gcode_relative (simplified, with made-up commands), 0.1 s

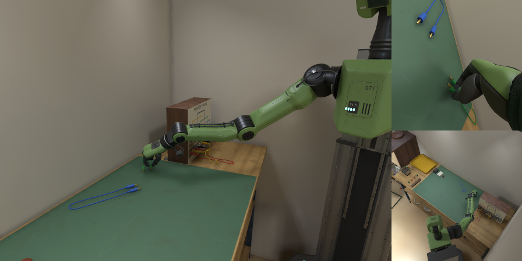R 593 -604 25, -11 -49 -87, 94 -34 8, 0, tips 14 37 124, 16 57 125, 7 44 65, -10 41 57. Base. Camera 981 323 478, -54 -79 -28, -83 56 1

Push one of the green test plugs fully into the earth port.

G91 G1 X0.1 Y1.9 Z3.5 A0.3 B-0.5 C-0.2 S0.3
M100 (middle) 0.1 0.1 1.9
